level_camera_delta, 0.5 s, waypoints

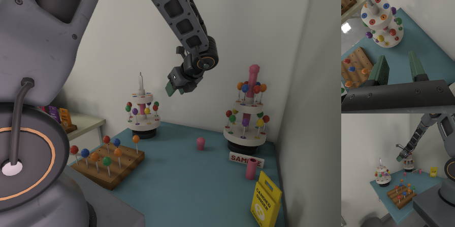R 16 147 626, -41 68 61, 83 0 56, 43. Base. Camera 385, 0 36 93, 100 1 0

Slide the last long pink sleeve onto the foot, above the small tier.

R636573396487560496500 B500500500
